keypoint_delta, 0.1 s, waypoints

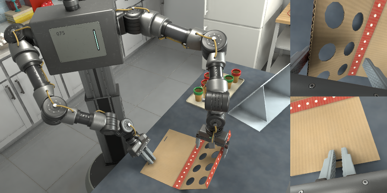R -81 1028 781, 55 77 -33, -51 0 -86, 13. L 184 949 752, -5 100 3, -86 -5 50, 106. Base. Camera 1905, -7 63 77, 99 11 0

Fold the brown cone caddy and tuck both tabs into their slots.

R502514498496504503496504503 L473481508511505493504496497 B500500500
